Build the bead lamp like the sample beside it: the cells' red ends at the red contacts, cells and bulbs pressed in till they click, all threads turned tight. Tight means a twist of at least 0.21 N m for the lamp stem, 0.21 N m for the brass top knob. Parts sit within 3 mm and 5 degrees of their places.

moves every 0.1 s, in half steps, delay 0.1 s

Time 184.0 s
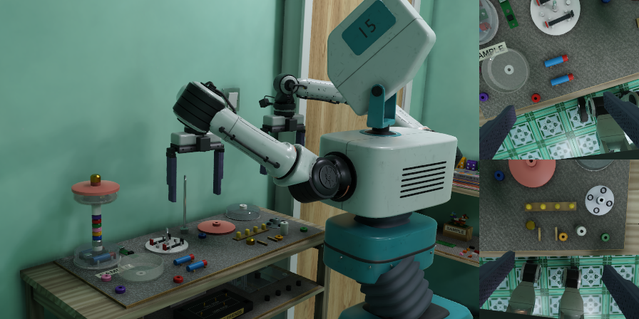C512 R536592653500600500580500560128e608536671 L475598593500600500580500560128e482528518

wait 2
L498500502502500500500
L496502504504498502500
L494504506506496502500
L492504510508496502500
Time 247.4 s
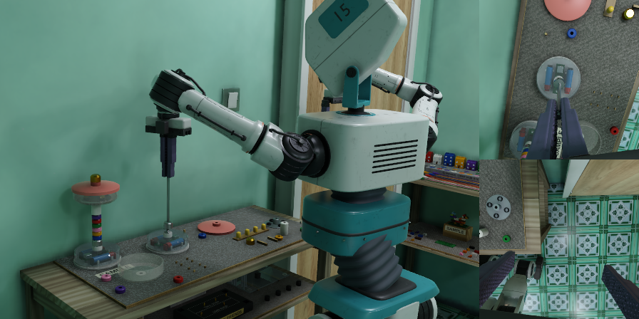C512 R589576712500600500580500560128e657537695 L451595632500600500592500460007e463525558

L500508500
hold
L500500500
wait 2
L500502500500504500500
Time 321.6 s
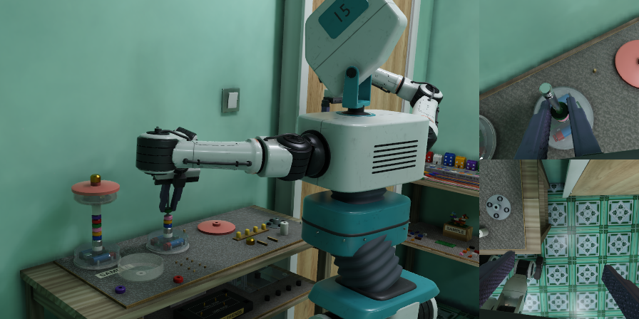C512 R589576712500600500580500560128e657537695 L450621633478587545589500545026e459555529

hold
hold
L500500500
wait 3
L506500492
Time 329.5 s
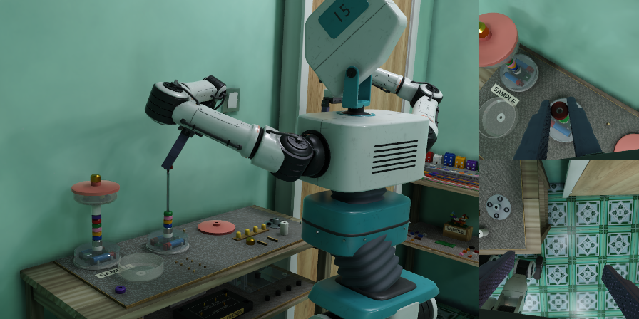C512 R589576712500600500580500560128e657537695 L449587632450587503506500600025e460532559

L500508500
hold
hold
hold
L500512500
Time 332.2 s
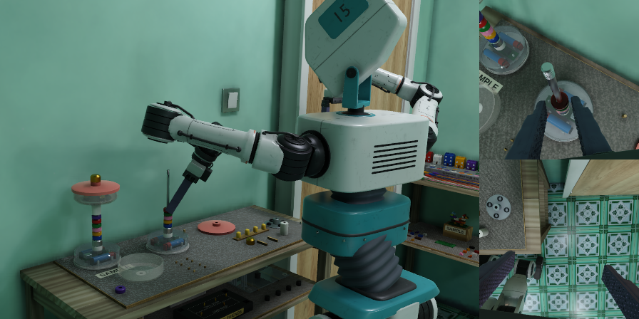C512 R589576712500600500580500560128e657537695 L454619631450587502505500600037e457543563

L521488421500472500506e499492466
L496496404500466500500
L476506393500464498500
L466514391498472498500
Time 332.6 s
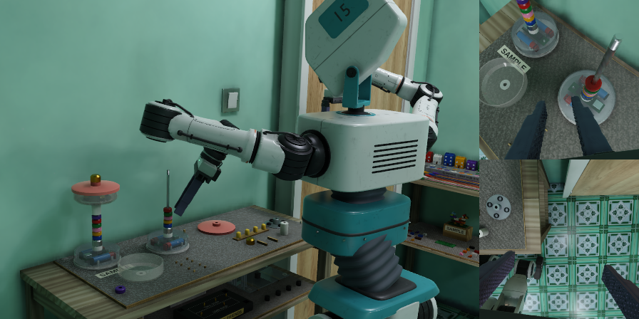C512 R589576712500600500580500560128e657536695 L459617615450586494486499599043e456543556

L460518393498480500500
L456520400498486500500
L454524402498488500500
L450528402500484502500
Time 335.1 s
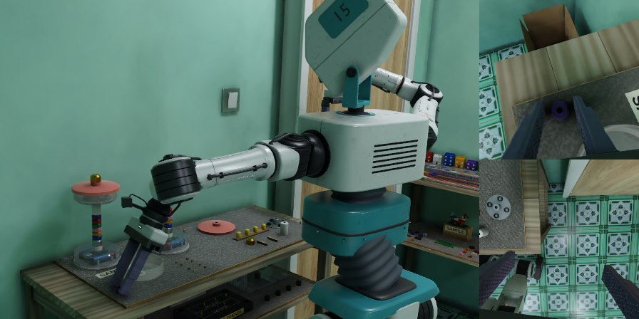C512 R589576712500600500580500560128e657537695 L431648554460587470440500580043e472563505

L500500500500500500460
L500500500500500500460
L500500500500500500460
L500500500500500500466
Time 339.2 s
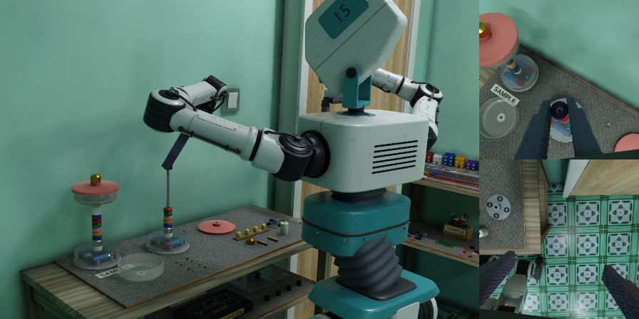C512 R589576712500600500580500560128e657537695 L449587632450587503505500600024e458536559

L500508500
hold
hold
L500516500
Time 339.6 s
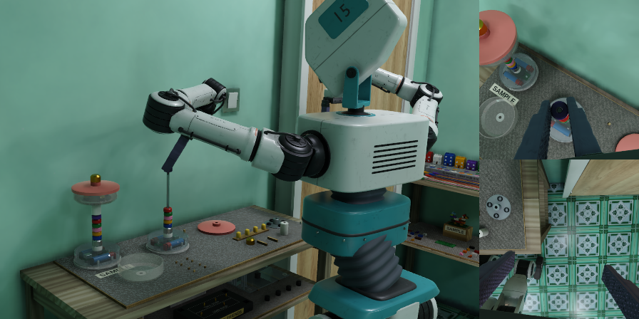C512 R589576712500600500580500560128e657537695 L449589632451587503505500600024e458537559

L500534500
L500552500
L500564500e496516502
L500568500
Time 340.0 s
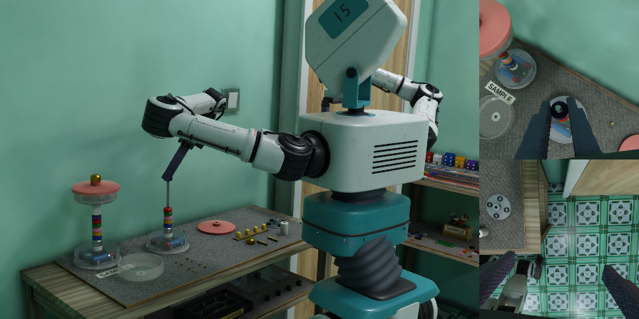C512 R589576712500600500580500560128e657537695 L449598632450587503505500600024e457540559

L500568500
L502566500
L502558500500500500512
L500540500
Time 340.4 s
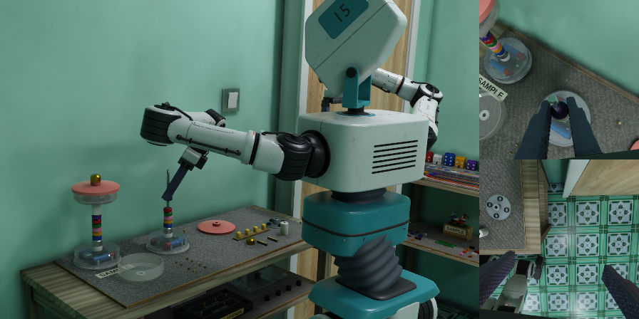C512 R589576712500600500580500560128e657537695 L449612632450587503505500600024e456545560

L500522500
L500508500
L500502500
hold
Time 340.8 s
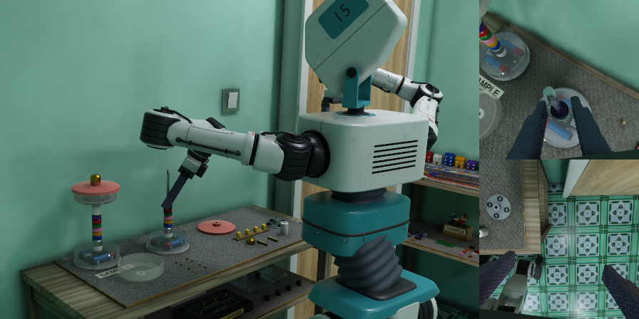C512 R589576712500600500580500560128e657537695 L449617632450587503505500600036e456547561

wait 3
L510500500
L524500499500502500500
L548498506500506498500
L571496515500510494500
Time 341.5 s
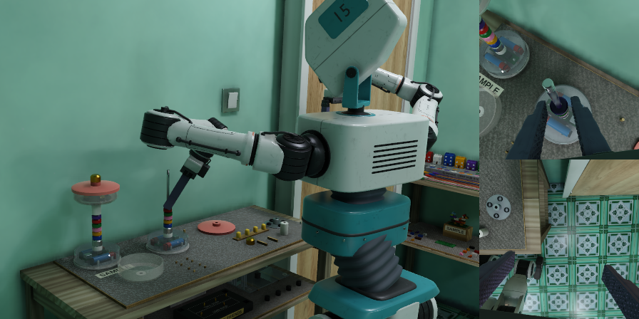C512 R589576712500600500580500560128e657537695 L452617632450587503506500600036e456547562

L589496529498518488500
L600494540497526484508
L606496546497530482500e516486555
L610498548495530482500
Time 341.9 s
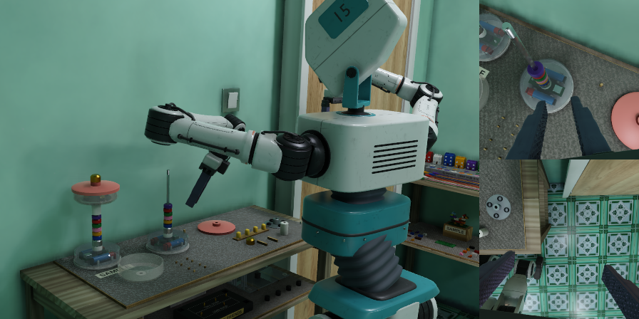C512 R589576712500600500580500560128e657537695 L470616638458590508519500598036e457546570

L610500550493532482500
L608504548493532480500
L606512546491532480500
L608520546491532482500
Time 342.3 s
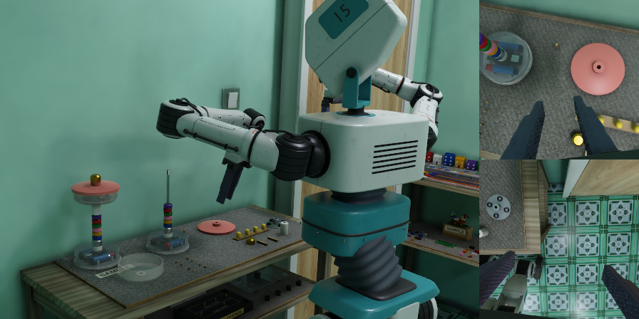C512 R589576712500600500580500560128e657537695 L495616648473596512542500591044e463544585

L606526546491532484500
L604530544489532484500e545518570
L604532542489530484500
L602532542489530484500
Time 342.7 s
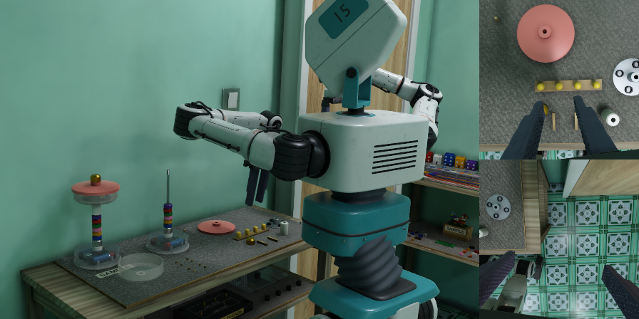C512 R589576712500600500580500560128e657537695 L518621658488599509563501578044e472548602

L592532538489528486500
L577534531490524490500
L551528520494516494500
L524520509500508496500
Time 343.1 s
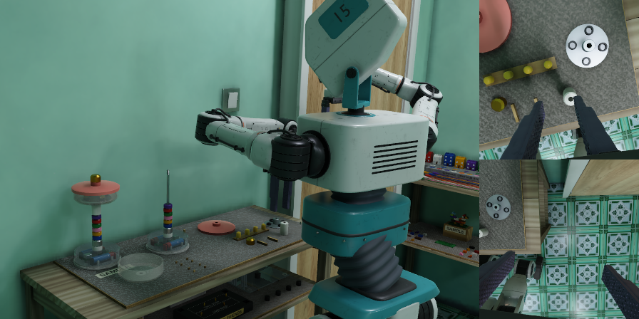C512 R589576712500600500580500560128e657537695 L539629667498600501578501563044e485555616

L506510502
hold
hold
hold
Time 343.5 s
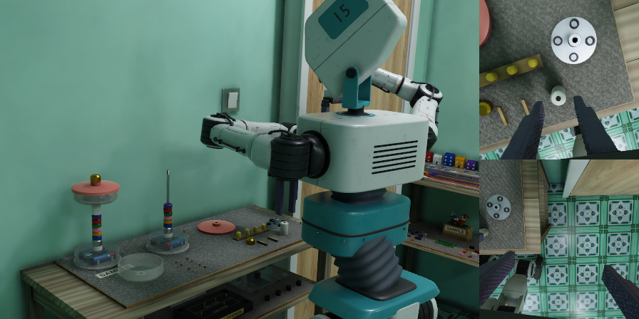C512 R589576712500600500580500560128e657537695 L542631668500600500580500560044e487557617

hold
L498510500
L498522500498500500500
L498536500
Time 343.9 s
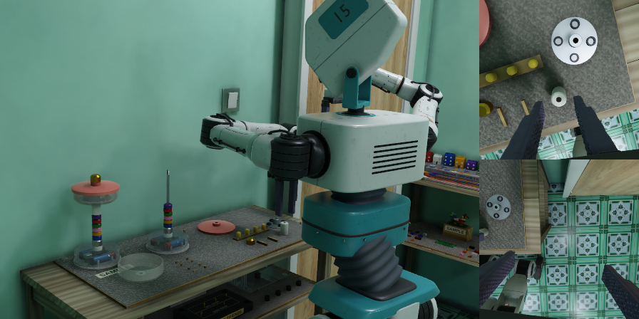C512 R589576712500600500580500560128e657537695 L542633668500600500580500560044e487557617

L500544502
L500540500
L500530500
L502514500
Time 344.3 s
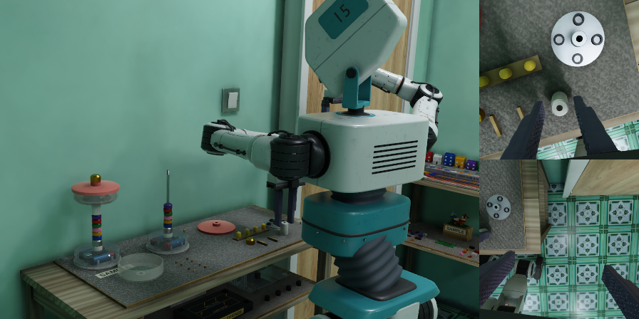C512 R589576712500600500580500560128e657537695 L542641668500600499580500560044e487562618

L500504500
hold
L500500500500500500460
L500500500500500500460
L500500500500500500460
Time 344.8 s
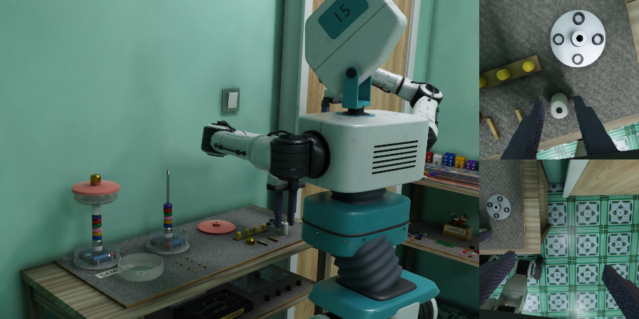C512 R589576712500600500580500560128e657537695 L542642668500600500580500560044e487563618

hold
L500500500500500500473
hold
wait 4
L498490498
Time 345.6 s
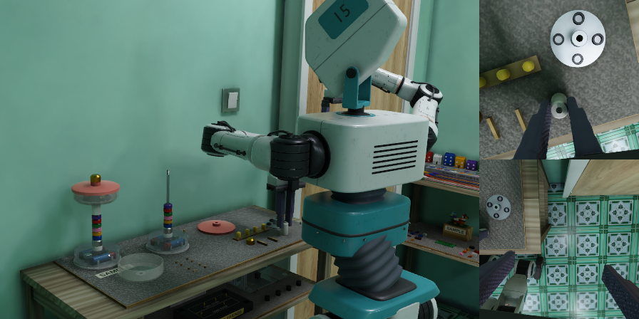C512 R589576712500600500580500560128e657537695 L542642668500600500580500560025e487563618

L492476496
L474458491
L451444484
L429438475
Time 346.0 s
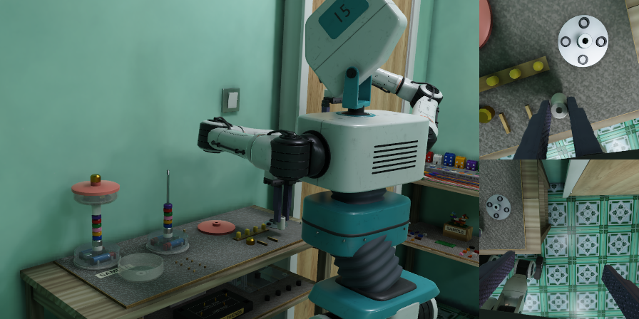C512 R589576712500600500580500560128e657537695 L538636667500600500580500560025e485560616

L415438469
L409438468
L407436468
L407436468
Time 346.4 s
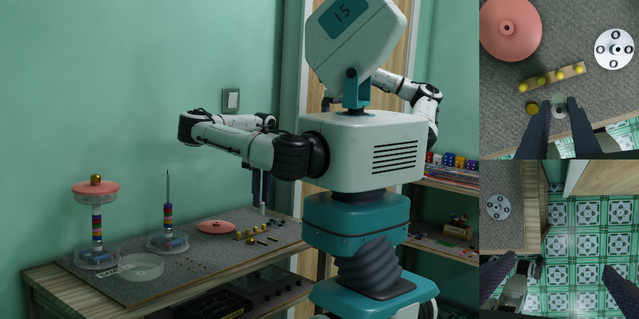C512 R589576712500600500580500560128e657537695 L518622660501600500580499560025e472553603

L409436468e463468433
L409438468e469470435
L407438468e474476437
L407438468
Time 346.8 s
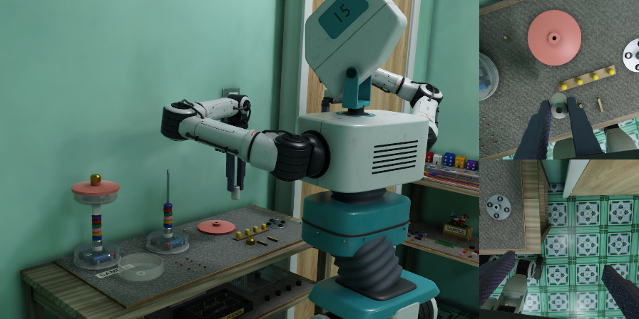C512 R589576712500600500580500560128e657537695 L498607653501600500580499560025e464546588

L409436468
L409436468
L407436468
L407438468
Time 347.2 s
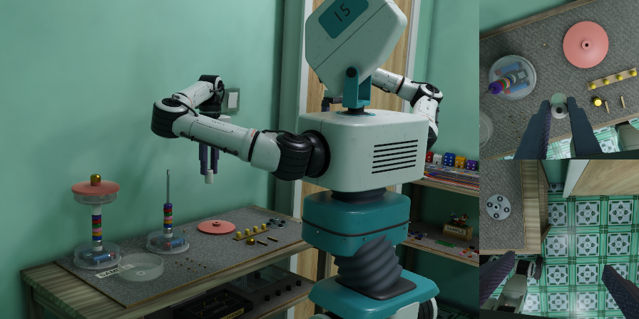C512 R589576712500600500580500560128e657537695 L477593645501600500580499560025e459543575

L409440470e503464464
L415446471e505464470
L427452475e505472480
L449472482e505478486
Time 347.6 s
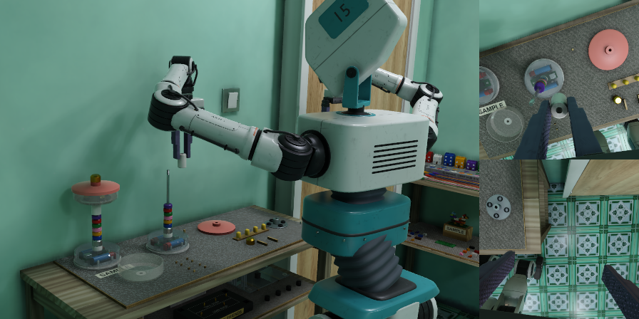C512 R589576712500600500580500560128e657537695 L458580638501600500580499560025e459537568

L474490491e504486492
L490498496
L498500500
hold
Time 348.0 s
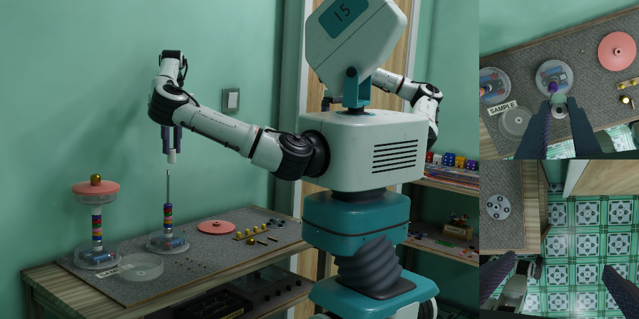C512 R589576712500600500580500560128e657536695 L452577636500600500580500560025e460534566

hold
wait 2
L498500494
L496500488
L493500482
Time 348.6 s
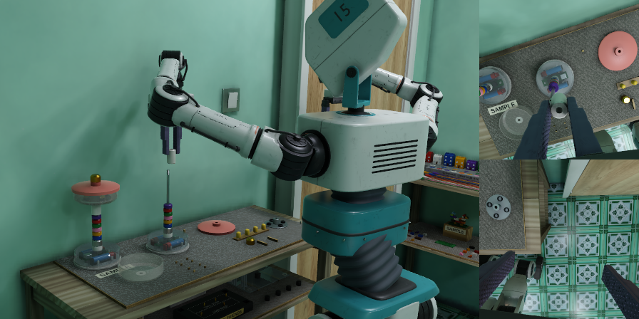C512 R589576712500600500580500560128e657537695 L452578636500600500580500560025e460534565

L491504480
L493508484
L496514492
L498518498
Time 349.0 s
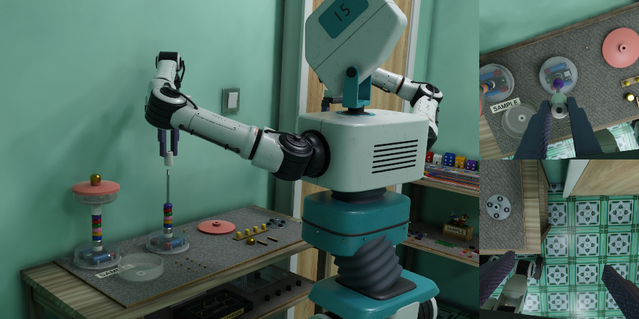C512 R589576712500600500580500560128e657537695 L451579632500600500580500560025e459535562

L500518500
L500514500
L500512500
hold
